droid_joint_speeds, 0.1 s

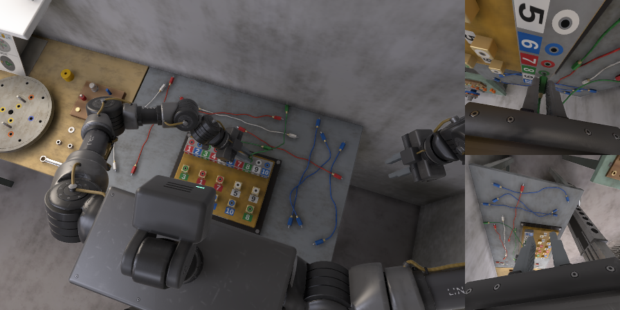R joints 134 61 -128 115 -75 36 27, 411 -380 407, -13 28 -95, -91 -42 0, 26. L joints 50 28 -84 99 -41 -12 48, 422 3 94, 0 -69 -72, 100 -1 1, 13. Torso joints 896. Base. Camera 83 -101 1238, 27 13 -95, 32 -95 -4

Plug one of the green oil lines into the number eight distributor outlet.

[0.02, 0.01, 0.01, 0.03, -0.01, 0.00, 0.02, 0.77, -0.01, 0.02, 0.00, 0.04, 0.01, -0.02, 0.00, 1.00, -0.001, 0.000, 0.000, 0.00]
